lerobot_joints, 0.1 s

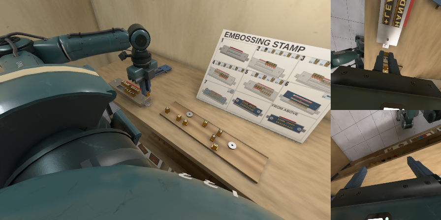R joints 40 112 -14 123 -60 103 -154, 260 -404 257, 0 0 -100, 0 100 0, 110. L joints 100 99 -99 119 90 -91 -63, 312 452 82, 0 -1 -100, 99 13 0, 13. Torso joints 335. Base. Head 49 47. Camera 81 61 443, 45 52 -73, 76 -65 0
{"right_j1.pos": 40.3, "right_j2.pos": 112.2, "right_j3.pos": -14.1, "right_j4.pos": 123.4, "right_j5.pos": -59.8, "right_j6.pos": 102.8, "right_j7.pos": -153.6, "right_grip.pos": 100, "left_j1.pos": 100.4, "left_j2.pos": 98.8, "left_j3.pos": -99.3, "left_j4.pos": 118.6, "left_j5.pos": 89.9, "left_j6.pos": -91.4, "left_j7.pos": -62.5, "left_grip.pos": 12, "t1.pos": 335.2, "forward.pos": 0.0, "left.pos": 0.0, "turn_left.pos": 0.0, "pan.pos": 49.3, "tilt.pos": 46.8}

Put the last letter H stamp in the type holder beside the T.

{"right_j1.pos": 40.1, "right_j2.pos": 112.1, "right_j3.pos": -13.7, "right_j4.pos": 123.3, "right_j5.pos": -59.7, "right_j6.pos": 103.0, "right_j7.pos": -153.6, "right_grip.pos": 100, "left_j1.pos": 101.7, "left_j2.pos": 103.9, "left_j3.pos": -99.3, "left_j4.pos": 111.1, "left_j5.pos": 88.5, "left_j6.pos": -93.2, "left_j7.pos": -74.7, "left_grip.pos": 0, "t1.pos": 334.3, "forward.pos": -0.1, "left.pos": 0.1, "turn_left.pos": 0.0, "pan.pos": 49.3, "tilt.pos": 46.8}
